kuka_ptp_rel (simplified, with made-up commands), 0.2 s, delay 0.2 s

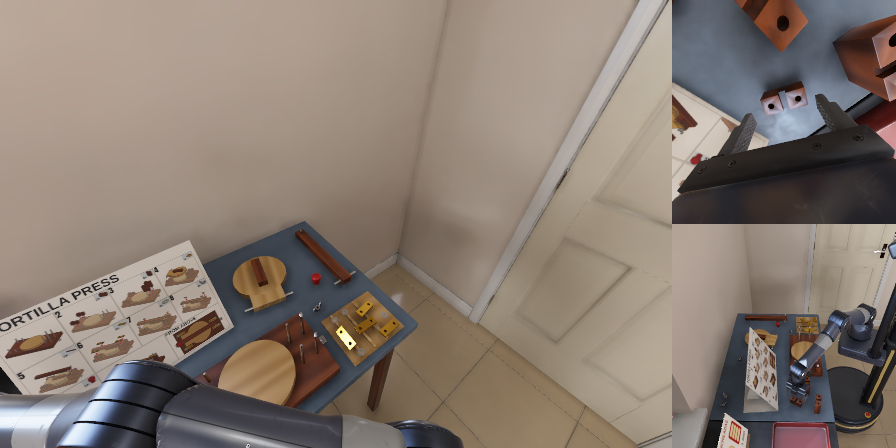R joints -70 72 35 0 73 -14, 279 614 870, 0 0 -100, -100 10 0, 88. Torso joints 527. Base. Camera 24 135 1566, 76 -20 -61, -25 -97 0

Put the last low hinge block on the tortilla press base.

PTP_REL {A1 0.02, A2 1.45, A3 0.22, A4 0.01, A5 -1.67, A6 -0.03}
